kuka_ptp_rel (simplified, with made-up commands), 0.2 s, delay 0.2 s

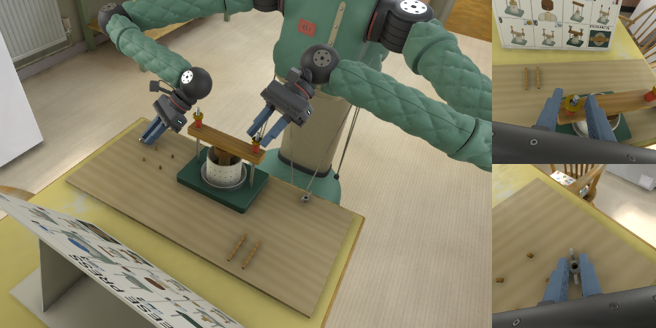R joints 67 53 -79 128 -151 102 98, 713 -257 29, 62 -37 -69, -51 -86 0, 16. L joints 79 47 -72 132 -136 78 65, 713 82 202, 74 -25 -62, -32 -95 0, 33. Torso joints 550. Base. Camera 1281 327 704, -65 -31 -69, -50 86 9

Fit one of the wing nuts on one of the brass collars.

R: PTP_REL {A1 0.95, A2 0.36, A3 0.66, A4 0.70, A5 1.20, A6 -0.31, A7 -1.47}
R: GRIP(9.8)
L: PTP_REL {A1 1.34, A2 0.50, A3 0.11, A4 0.98, A5 1.37, A6 0.64, A7 0.47}
L: GRIP(34.7)
SET_torso({t1 -1.0})
